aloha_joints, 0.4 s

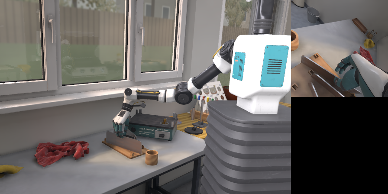R joints 31 30 55 55 -76 -68, 503 -424 855, -5 -6 -100, 67 74 -8, 16, tips 15 31 124, 24 62 125, 7 62 126, -10 40 66, -21 39 59. Torso joints 457. Base. Camera 583 965 1394, -14 -97 -22, -99 13 4
[0.539, 0.523, 0.963, 0.963, -1.335, -1.192, 0.17, 0.015, 0.031, 0.124, 0.024, 0.062, 0.125, 0.007, 0.062, 0.126, -0.010, 0.040, 0.066, -0.021, 0.039, 0.059, 0.457, 0.000, 0.000, 0.000]

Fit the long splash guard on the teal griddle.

[0.556, 0.507, 0.912, 0.952, -1.312, -1.222, 0.16, 0.014, 0.031, 0.124, 0.024, 0.062, 0.125, 0.007, 0.062, 0.126, -0.010, 0.040, 0.066, -0.021, 0.040, 0.059, 0.457, 0.000, 0.000, 0.000]
